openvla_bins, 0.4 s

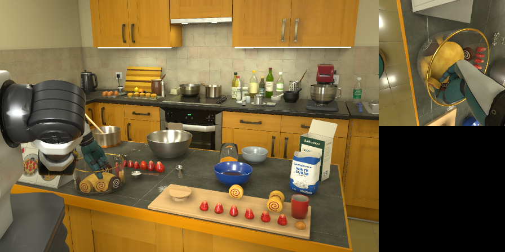R -335 191 1239, 54 81 -24, -17 38 91, 11, tips 15 28 124, 15 66 126, 6 43 74, -10 40 66, -21 39 59. Base. Camera 557, -1 -97 -25

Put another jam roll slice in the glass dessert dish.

128 126 125 128 128 128 9 128 133 128 129 122 127 128 128 128 128 128 128 128 128 128 128 128 128
